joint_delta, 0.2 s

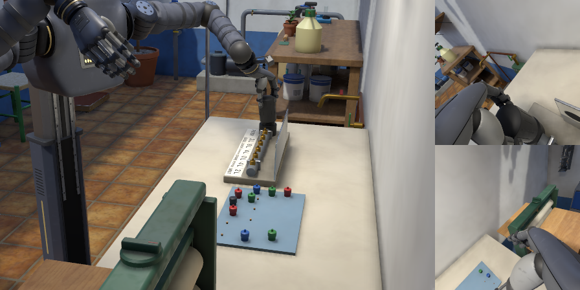R joints 69 62 -31 124 -115 91 -74, 528 -251 449, 43 61 -67, 76 -65 -11, 96, tips 15 -12 123, 21 106 124, 4 106 125, -13 107 122, -28 104 102. L joints 49 88 -67 122 41 -96 126, 395 517 146, 9 8 -99, -6 -99 -9, 51, tips 14 -8 125, 24 -73 125, 7 -74 125, -10 -43 56, -22 -42 51. Torso joints 785. Base. Camera 1359 -1049 696, -56 74 -36, 80 61 1

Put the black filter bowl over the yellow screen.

L502497503486509504485485t503476497i498512497m499511496r500500501l500500500 B500500500
